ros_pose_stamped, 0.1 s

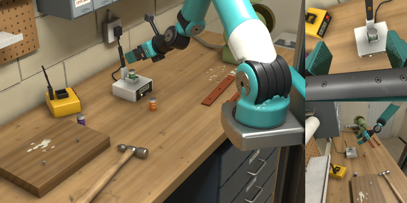R 465 -630 203, 57 -64 -51, -75 -66 -2, 94. Camera 638 830 853, -13 -86 -50, -99 16 -2
pose: {position: {x: 0.4654, y: -0.6304, z: 0.2030}, orientation: {x: 0.788, y: -0.363, z: 0.455, w: 0.199}}
gripper: {position: 0.0940}

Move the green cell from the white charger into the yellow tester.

pose: {position: {x: 0.4657, y: -0.6605, z: 0.1648}, orientation: {x: 0.776, y: -0.390, z: 0.444, w: 0.223}}
